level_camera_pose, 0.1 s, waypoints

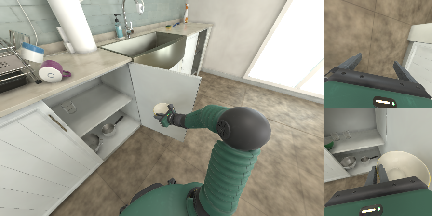R -38 564 494, -63 51 59, 63 -11 77, 11. L -458 874 -251, -28 93 23, -72 -36 59, 110. Base. Head -26 45. Camera 1197, 0 70 71, 100 0 0
R491641373437551559563489577011 L385718187472593523428464559110 B500500500 E500500

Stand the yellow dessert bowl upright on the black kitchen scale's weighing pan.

R490641374438551559563489577000 L385719187473593523427465559110 B477500482 E499501
